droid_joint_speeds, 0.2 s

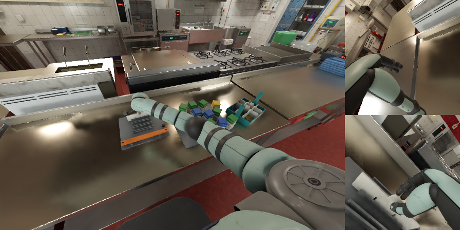R joints 64 14 -43 56 37 -73 70, 671 -44 68, 14 0 -99, 99 0 14, 16, tips 13 25 104, 18 53 105, 4 54 105. L joints 130 113 -113 111 -133 95 -148, 420 504 335, 0 0 -100, -77 -64 0, 81, tips 13 10 103, 18 -89 104, 3 -90 105. Torso joints 297. Base. Head -22 41. Camera 109 -29 568, 65 -28 -71, -37 -93 3

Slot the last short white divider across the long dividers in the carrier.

[-0.01, 0.01, 0.00, 0.02, 0.00, -0.01, 0.00, 0.80, 0.000, 0.000, 0.000, 0.000, 0.000, 0.000, 0.000, 0.000, 0.000, 0.00, 0.00, 0.00, 0.00, 0.00, 0.00, 0.00, 0.00, 0.000, 0.000, 0.000, 0.000, 0.000, 0.000, 0.000, 0.000, 0.000, 0.000, 0.000, 0.000, 0.00, 0.00, 0.00]
